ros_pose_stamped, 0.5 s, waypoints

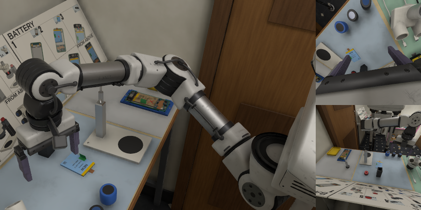R 687 237 1021, 0 0 -100, 22 97 0, 110. Base. Camera 281 561 1577, 34 -72 -61, -86 -50 10
pose: {position: {x: 0.6871, y: 0.2369, z: 1.0209}, orientation: {x: -0.113, y: -0.994, z: -0.002, w: 0.001}}
gripper: {position: 0.1100}
base: {forward: 0.0000, left: 0.0000, turn_left: 0.000}

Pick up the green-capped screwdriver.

pose: {position: {x: 0.8188, y: 0.0952, z: 1.0211}, orientation: {x: -0.211, y: -0.977, z: 0.002, w: 0.001}}
base: {forward: 0.0000, left: -0.0001, turn_left: 0.000}
